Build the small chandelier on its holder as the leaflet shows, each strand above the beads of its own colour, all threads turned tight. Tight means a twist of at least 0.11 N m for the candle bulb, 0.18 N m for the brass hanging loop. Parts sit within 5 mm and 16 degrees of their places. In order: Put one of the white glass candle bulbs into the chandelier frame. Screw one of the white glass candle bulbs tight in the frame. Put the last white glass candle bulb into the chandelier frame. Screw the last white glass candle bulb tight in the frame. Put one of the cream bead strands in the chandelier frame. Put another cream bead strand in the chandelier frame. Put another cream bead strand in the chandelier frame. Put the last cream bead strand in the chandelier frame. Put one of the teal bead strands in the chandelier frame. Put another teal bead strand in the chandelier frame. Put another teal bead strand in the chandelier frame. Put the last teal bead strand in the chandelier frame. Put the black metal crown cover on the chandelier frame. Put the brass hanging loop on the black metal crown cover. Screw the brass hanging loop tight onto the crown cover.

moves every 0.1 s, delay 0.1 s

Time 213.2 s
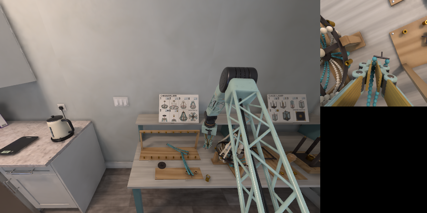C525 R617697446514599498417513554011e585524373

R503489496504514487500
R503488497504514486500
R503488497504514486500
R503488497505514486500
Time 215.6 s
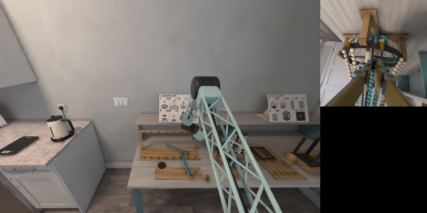C525 R628680433584552482521499598011e555537385

R500503499
R500504499
R499504500
R499505500
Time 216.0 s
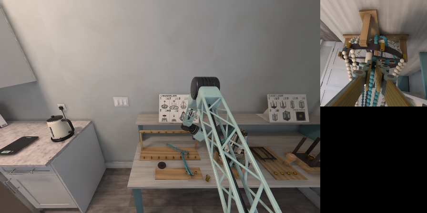C525 R628682433584552482521499598011e555537385

R500505500
R500505500501500500500
R500505500
R500505500
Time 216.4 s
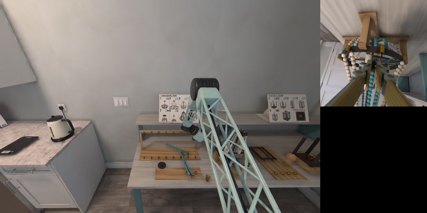C525 R628684433584552483521498598011e555539386

R500504500
R500504500
R500504500
R500505500
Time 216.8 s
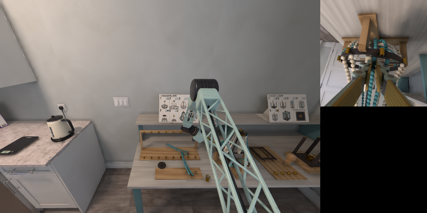C525 R628686433584552483521498598011e555540386

R500505500
hold
hold
R500500500
hold
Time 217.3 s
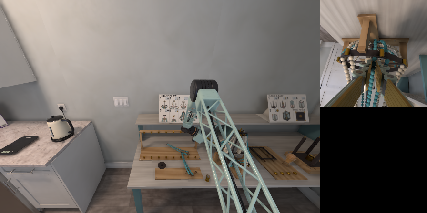C525 R628687433584552483521498598011e555541387

hold
hold
R500500500500500500510
R500500500500500500508
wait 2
